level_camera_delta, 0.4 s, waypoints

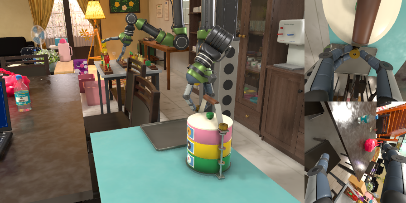R -268 201 1685, -80 59 -6, -59 -80 -5, 126, tips 0 -75 146, 12 74 147, -12 74 147. L 154 305 864, 0 100 0, -95 0 -33, 17, tips 0 18 145, 12 -15 146, -12 -17 146. Base. Camera 1288, -1 31 95, 100 3 0

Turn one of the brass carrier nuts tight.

R500500501500500500500i500500500m500500500 L500500500500431501514t500507500i500491500m500494500 B500500500
